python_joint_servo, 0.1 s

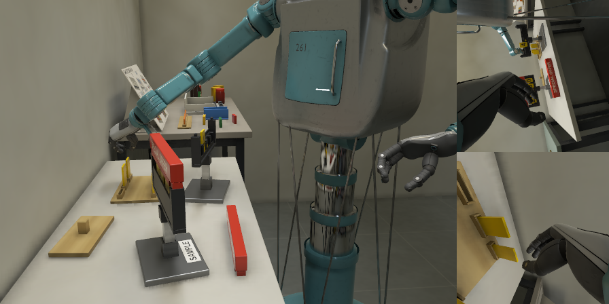R joints 40 42 -57 74 3 -86 52, 472 -484 882, -34 -56 -75, 86 -51 -1, 18, tips 15 31 124, 22 64 126, 4 63 125. L joints -19 94 -63 121 70 52 -84, 236 342 944, 82 4 -58, -17 97 -17, 33, tips 15 -23 124, 21 -71 125, 4 -71 125. Torso joints 419. Base. Camera 968 765 1216, -57 -78 -26, -80 59 -1
right.servo_j([0.695, 0.726, -0.995, 1.285, 0.059, -1.503, 0.903])
right.gripper.move(0.018)
right.move_thumb(0.015, 0.031, 0.124)
right.move_index(0.022, 0.064, 0.126)
right.move_middle(0.004, 0.063, 0.125)
left.servo_j([-0.328, 1.640, -1.104, 2.116, 1.216, 0.905, -1.472])
left.gripper.move(0.033)
left.move_thumb(0.015, -0.023, 0.124)
left.move_index(0.021, -0.071, 0.125)
left.move_middle(0.004, -0.071, 0.125)
torso.move(0.419)
base.move(0.000, 0.000, 0.000)

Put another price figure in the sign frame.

right.servo_j([0.691, 0.706, -0.993, 1.249, 0.047, -1.490, 0.929])
right.move_thumb(0.015, 0.031, 0.125)
right.move_index(0.022, 0.063, 0.126)
left.gripper.move(0.034)
left.move_thumb(0.016, -0.023, 0.124)
left.move_middle(0.004, -0.072, 0.125)
